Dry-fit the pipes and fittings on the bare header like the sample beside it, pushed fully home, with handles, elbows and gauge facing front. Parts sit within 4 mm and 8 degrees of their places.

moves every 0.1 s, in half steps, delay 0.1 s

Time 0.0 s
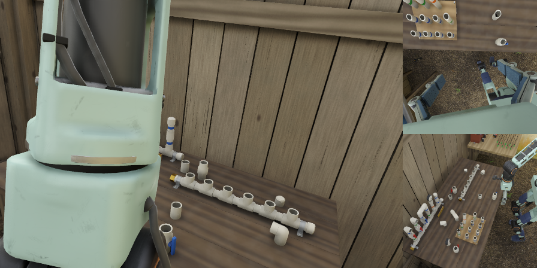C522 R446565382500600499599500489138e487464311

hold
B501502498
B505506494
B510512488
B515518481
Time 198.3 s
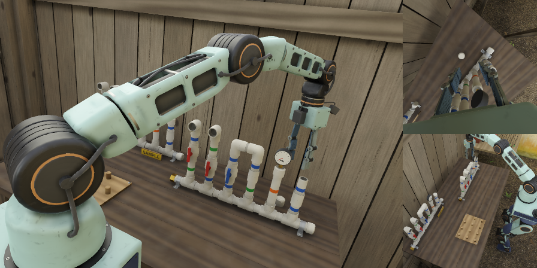C522 R591590439505600500544498410054e521512381

R499554532502536494500
R499556526502536494500
R499558522502536496500
R501560518502536496500
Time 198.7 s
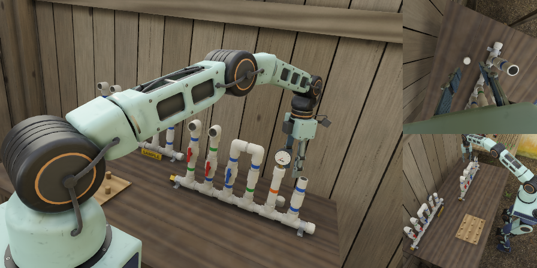C522 R590602446509600500518498402054e520520387

R501560516502534494500
R500564512500534494500
R498566508500530496500
R500558506500520496500
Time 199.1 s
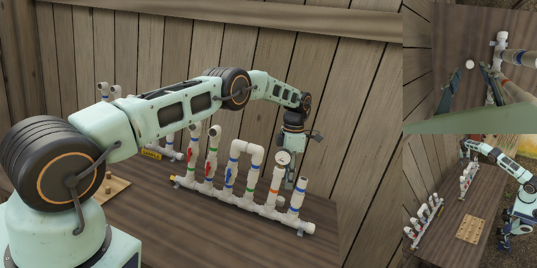C522 R590617448512599497491498400054e519530391

R500544502500510498500
R502530500
R502518500
hold
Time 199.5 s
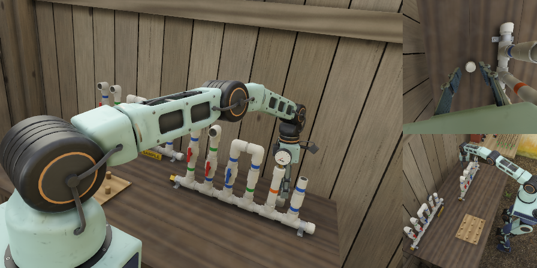C522 R590625449513599496484498401054e519537393

hold
hold
hold
R500512500
R498526498502500502500
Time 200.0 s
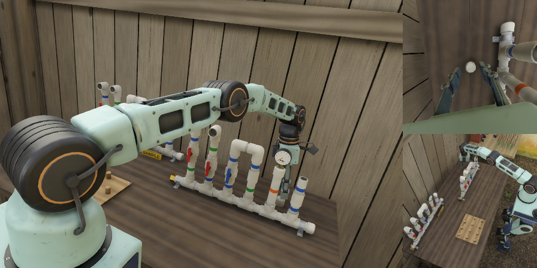C522 R590626449513599496485498401054e519537393

R498540498
R500542500
R500532502
R500518500500500500467
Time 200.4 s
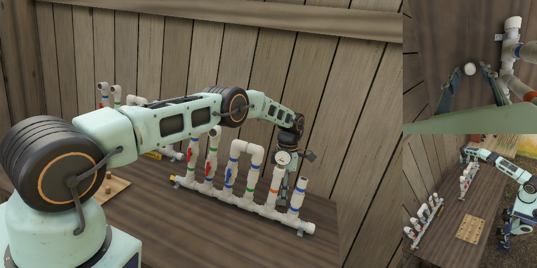C522 R590633449512599497485498401054e520541393

R500504500
R500498500
R500496500
R500492500
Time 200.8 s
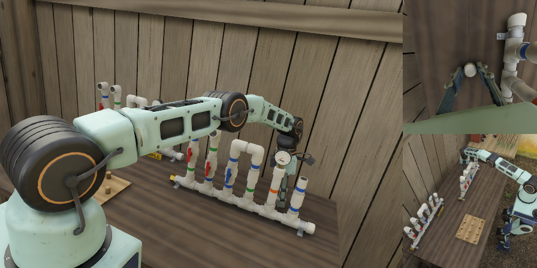C522 R590635449512599497484498401035e520543393

R500474500
R500450500500498500500
R500420498500490500500
R500402494500484500500
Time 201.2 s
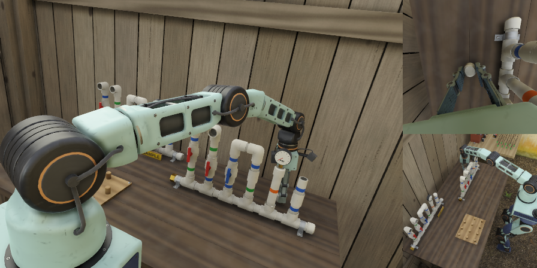C522 R590629449512599497485499401032e520538393

R500394488500482500500
R499396482498480500500
R499398476498480500500
R501400466500480502500
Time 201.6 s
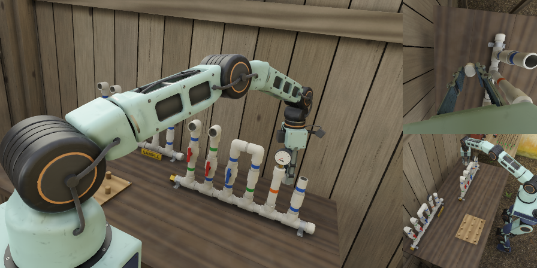C522 R590607447513599499499499400032e518521389

R502412446500478502500
R503426430498478500500
R503444420498482500500
R503464416498484500500
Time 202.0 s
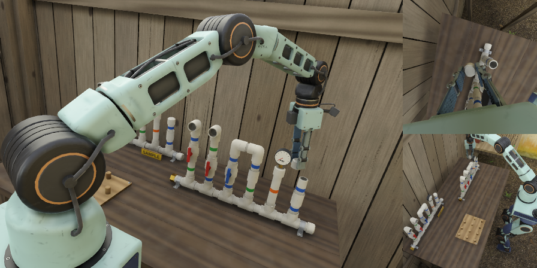C522 R591588435513599501515499401032e514502380

R503486432
R502502456500496500500
R501512482
R500512496498500500500
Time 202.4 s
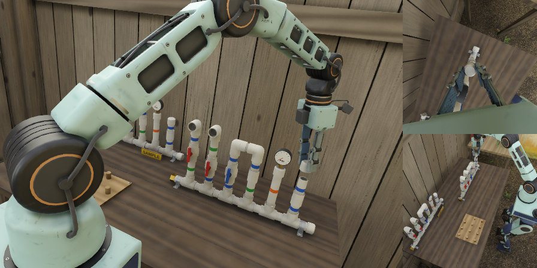C522 R591583421513599502523499403032e512492371

R500508500
hold
hold
hold
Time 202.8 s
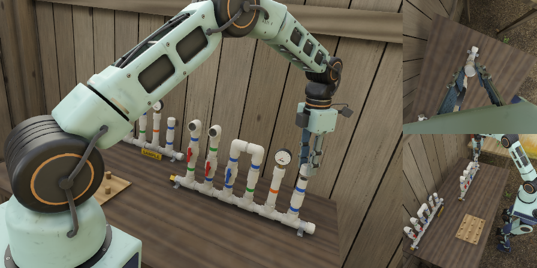C522 R591585420513599501523498403032e512492372

hold
R500510500
R500520500
R500528500502500500500
R500528500
